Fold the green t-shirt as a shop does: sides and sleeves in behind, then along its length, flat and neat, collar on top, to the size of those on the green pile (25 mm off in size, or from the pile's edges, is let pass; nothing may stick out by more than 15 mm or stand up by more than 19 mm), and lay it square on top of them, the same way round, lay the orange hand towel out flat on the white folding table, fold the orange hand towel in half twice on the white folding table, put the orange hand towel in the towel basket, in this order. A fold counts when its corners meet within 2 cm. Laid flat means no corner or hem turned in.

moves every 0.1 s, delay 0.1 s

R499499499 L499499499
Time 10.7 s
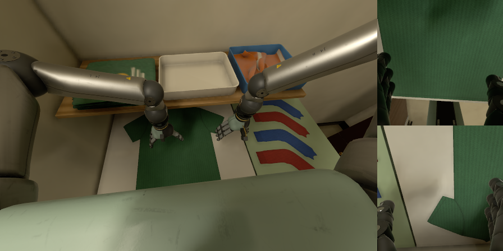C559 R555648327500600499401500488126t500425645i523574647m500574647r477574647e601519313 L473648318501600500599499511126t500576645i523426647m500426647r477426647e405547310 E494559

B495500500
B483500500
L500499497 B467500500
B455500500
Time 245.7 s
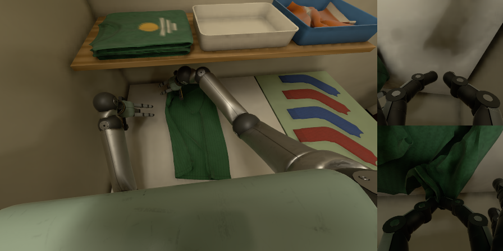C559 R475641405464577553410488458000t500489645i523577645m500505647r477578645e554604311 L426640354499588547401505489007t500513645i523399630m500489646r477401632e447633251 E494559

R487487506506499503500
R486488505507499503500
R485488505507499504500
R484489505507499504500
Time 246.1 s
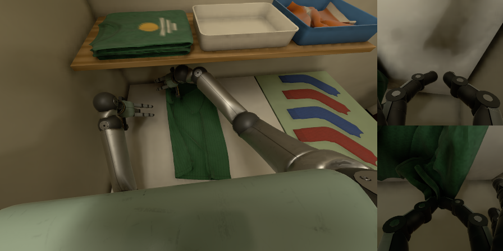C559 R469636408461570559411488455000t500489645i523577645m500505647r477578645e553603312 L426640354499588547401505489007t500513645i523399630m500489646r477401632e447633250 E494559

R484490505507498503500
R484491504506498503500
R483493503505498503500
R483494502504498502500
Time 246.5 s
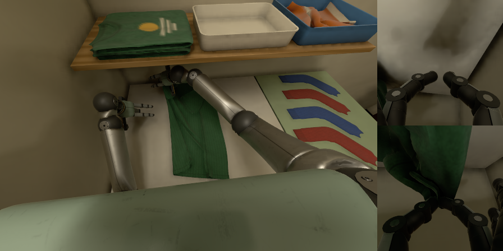C559 R462632411456562564413488452000t500489645i523577645m500505647r477578645e552602312 L426640354499588547401505489007t500513645i523399630m500489646r477401632e447633250 E494559

R484494502503498502500
R484495501503498502500
R485496501503498502500
R487497501503498502500
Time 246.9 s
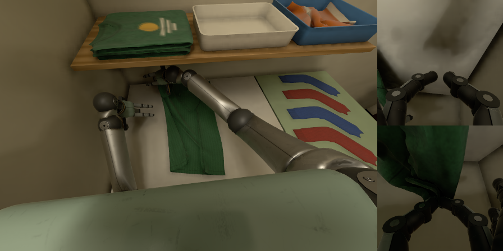C559 R453630412452557566415488448000t500489645i523577645m500505647r477578645e547599313 L426640354499588547401505489007t500513645i523399630m500489646r477401632e447633250 E494559

R491498499502499501500
hold
hold
hold
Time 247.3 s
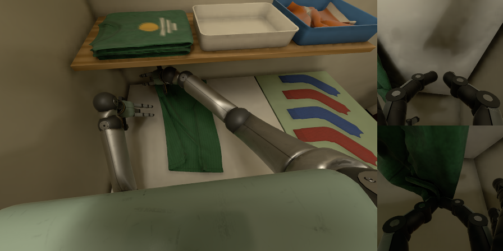C559 R450629413450555567416488447000t500489645i523577645m500505647r477578645e545599313 L426640354499588547401505489007t500513645i523399630m500489646r477401632e447633250 E494559

hold
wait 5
R507499499499500500500
R513499499498501499500
R516499500
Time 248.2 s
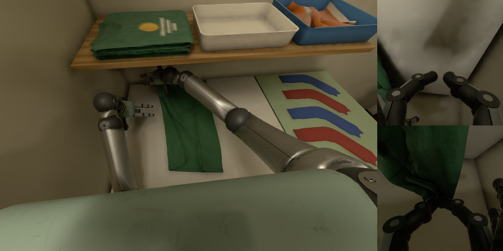C559 R452630413450556566416488447000t500489645i523577645m500505647r477578645e547599313 L426640354499588547401505489007t500513645i523399630m500489646r477401632e447633250 E494559

R516500499498501499500
R517501499498501499500
R517501500498501499500
R517502500498502499500
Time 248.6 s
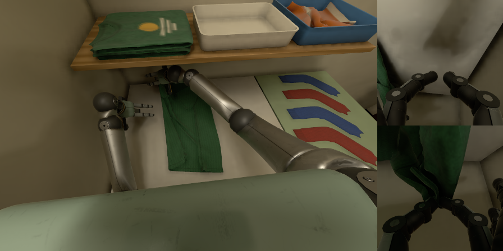C559 R458630413452559565415488449000t500489645i523577645m500505647r477578645e550600313 L426640354499588547401505489007t500513645i523399630m500489646r477401632e447633250 E494559

R518502499498502498500
R518503499497501498500
R518503500497501499500
R519505500497502498500
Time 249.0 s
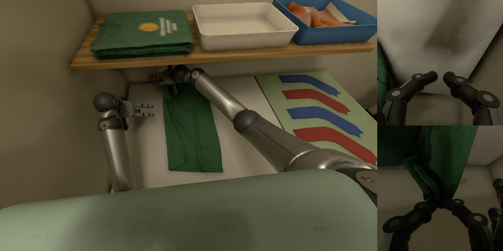C559 R466631413455562564414488451000t500489645i523577645m500505647r477578645e554601313 L426640354499588547401505489007t500513645i523399630m500489646r477401632e447633250 E494559

R519505500496501497500
R519506500495500497500
R519508500494501498500
R519510500494501497500
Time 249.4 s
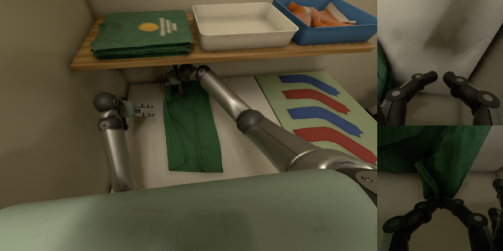C559 R475635413459568561412488454000t500489645i523577645m500505647r477578645e557601313 L426640354499588547401505489007t500513645i523399630m500489646r477401632e447633250 E494559

R518510500494500497500
R517510500495500497500
R516510501495500497500
R516510501494501497500
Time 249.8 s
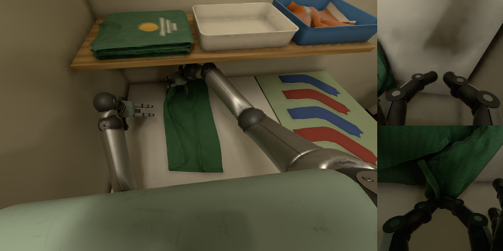C559 R482640413462574555411488455000t500489645i523577645m500505647r477578645e558599314 L426640354499588547401505489007t500513645i523399630m500489646r477401632e447633250 E494559

R514508500494501497500
R513508499495500497500
R513508500495500497500
R513509500494501498500
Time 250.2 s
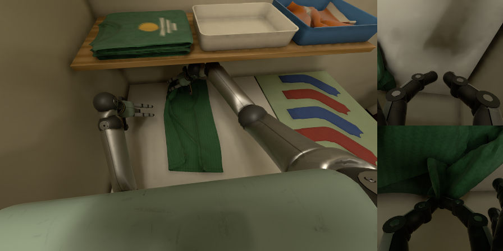C559 R489645414466580549411488457000t500489645i523577645m500505647r477578645e557597316 L426640354499588547401505489007t500513645i523399630m500489646r477401632e447633250 E494559

R512508500494501498500
R511508500495501497500
R510507500496500497500
R506504499
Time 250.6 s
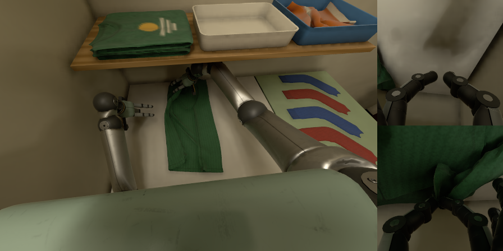C559 R494649414469585542410488459000t500489645i523577645m500505647r477578645e556593318 L426640354499588547401505489007t500513645i523399630m500489646r477401632e446633250 E494559

R502501498499500500500
hold
hold
hold
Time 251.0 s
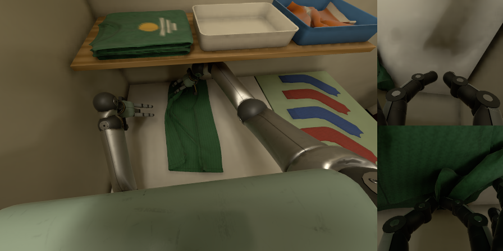C559 R495650414470586541410488459000t500489645i523577645m500505647r477578645e556593318 L426640354499588547401505489007t500513645i523399630m500489646r477401632e447633250 E494559

hold
R496494499502500501500
R491489498504500502500
R488488496504500502500
R488489496504500502500
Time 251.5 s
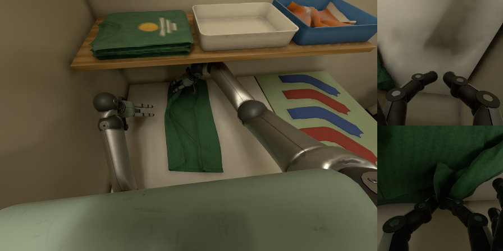C559 R492647414468584544410487458000t500489645i523577645m500505647r477578645e556594318 L426640354499588547401505489007t500513645i523399630m500489646r477401632e446633250 E494559

R487489497505500502500
R487489496505500502500
R486490496505500502500
R485491496506500503500
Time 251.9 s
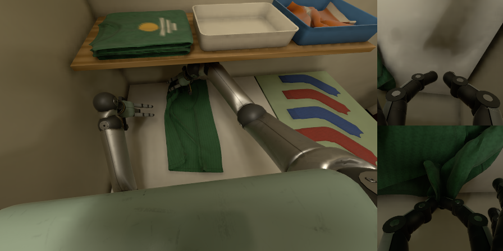C559 R486643413466580549410488458000t500489645i523577645m500505647r477578645e557597316 L426640354499588547401505489007t500513645i523399630m500489646r477401632e447633250 E494559

R484493495506500503500
R484495495505500503500
R483497495504499502500
R481498495503499501500
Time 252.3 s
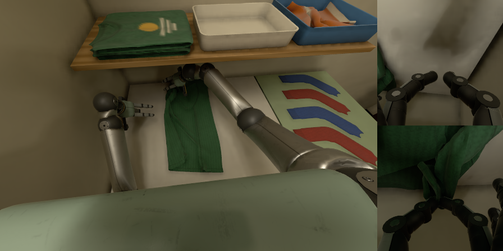C559 R478640411462574556411488456000t500489645i523577645m500505647r477578645e556600314 L426640354499588547401505489007t500513645i523399630m500489646r477401632e446633250 E494559

R480500494502498501500
R478500494
R479499494501498501500
R479499493502497501500
